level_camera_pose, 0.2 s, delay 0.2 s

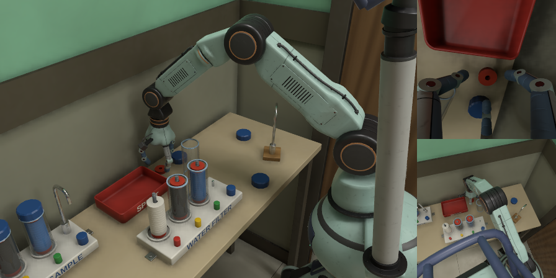R -175 758 1048, -6 100 3, -50 -5 86, 70, tips 0 -43 146, 37 22 147, -37 22 147. Base. Camera 1619, -1 54 84, 100 2 0
R456689512494600503450495586070t500500500i500500500m500500500 B500500500

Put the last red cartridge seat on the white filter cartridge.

R456692512494600504450494586061t500505500i496497500m504497500
